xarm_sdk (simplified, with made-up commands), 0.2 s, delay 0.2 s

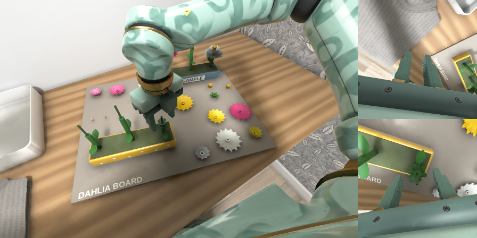R 427 -84 901, -1 0 -100, 37 -93 0, 55. L 380 343 1031, 0 0 -100, 61 -79 0, 21. Base. Head -24 54. Camera 195 -29 1226, 54 -24 -81, -41 -91 0
right.set_servo_cartesian([427.2, -83.7, 901.4, -179.8, 0.4, 21.4])
right.set_gripper_position(422)
left.set_servo_cartesian([380.3, 342.7, 1030.7, 179.9, -0.1, 37.4])
left.set_gripper_position(165)
base.move(0.0, 0.0, 0.0)
head.move(-24.0, 54.0)

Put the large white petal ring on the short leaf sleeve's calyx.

right.set_servo_cartesian([384.0, -131.8, 897.5, -180.0, 4.3, 16.3])
right.set_gripper_position(708)
left.set_servo_cartesian([380.1, 342.5, 1030.8, 179.9, -0.1, 37.4])
base.move(0.1, 0.1, 0.0)
head.move(-23.8, 53.9)
